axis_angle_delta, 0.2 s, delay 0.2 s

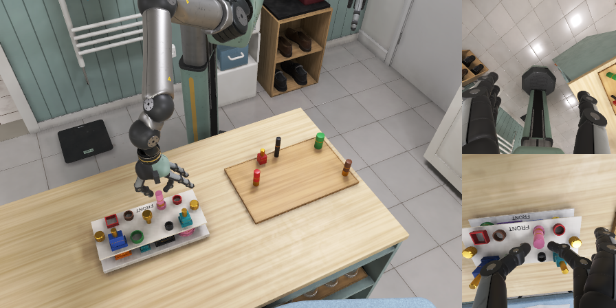R 2 -785 147, 1 1 -100, 82 58 2, 27, tips 0 -23 144, 23 91 138, 0 22 146, -23 94 136. L 484 28 315, 0 0 -100, 0 -100 0, 126, tips 0 76 145, 23 -74 147, 0 -74 147, -23 -74 147. Base. Camera 378 -1441 1122, -16 65 -75, 97 24 0

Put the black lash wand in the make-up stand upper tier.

right position: 4.3 4.9 3.0; rotation: 0.38 -0.13 0.91 0.1; gripper: 2.8; thumb: 0.0 0.0 0.0; index: 0.0 1.1 -0.8; middle: 0.0 0.0 0.0; ring: 0.0 0.9 -0.6
left position: 0.0 0.1 0.0
base: 0.0 0.0 0.0
